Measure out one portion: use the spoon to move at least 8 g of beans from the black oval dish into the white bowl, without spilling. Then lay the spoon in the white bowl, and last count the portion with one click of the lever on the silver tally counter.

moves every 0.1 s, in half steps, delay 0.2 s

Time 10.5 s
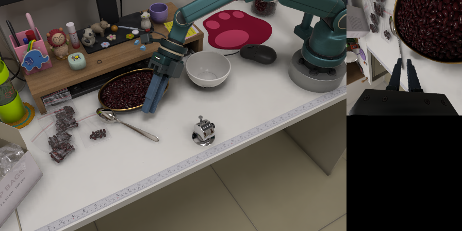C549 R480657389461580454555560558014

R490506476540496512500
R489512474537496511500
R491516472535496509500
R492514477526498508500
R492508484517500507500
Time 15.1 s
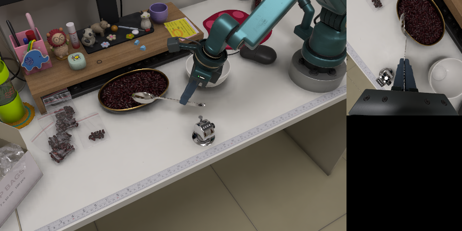C549 R505652395468593516521491597002

R545512508545492496500
R545512508545492496500
R542510507543492496500
R542510507543492496500
R544510506543490496500
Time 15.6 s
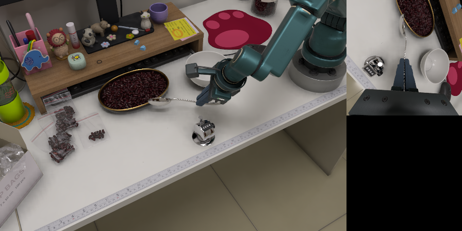C549 R515655397469584545513457590002

R542510507543492496500
R540508506539492496500
R531506504530494496500
R522504501520496497500
R511502501
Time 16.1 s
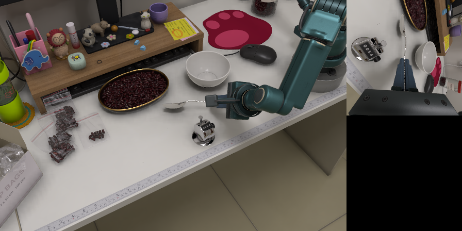C549 R524657398468569565507433574002

R504500501504500499500
R503500501502500499500
hold
hold
hold
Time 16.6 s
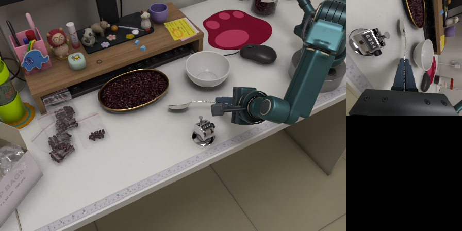C549 R526657398468565569505428569002

R500506500
R498514501
R498518501499500498500
R500518500
hold
R500506500
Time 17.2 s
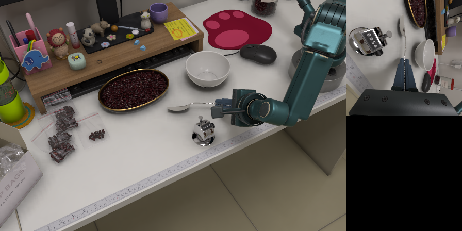C549 R526659398468565569505428569002

hold
hold
hold
R500500500500500500512
hold
hold
